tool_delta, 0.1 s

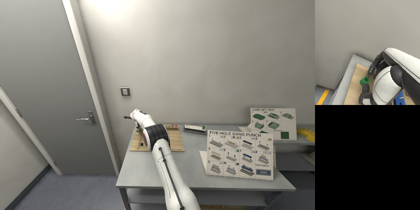R -183 720 854, -8 100 1, 18 0 98, 18, tips 24 39 154, 24 94 156, 9 62 105, -14 57 94, -30 55 84. Base. Camera 756, 0 46 89, 100 0 0

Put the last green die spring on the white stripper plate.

R499500509500500500501t500500500i500500500m500500499r500500499l500501499 B500500500
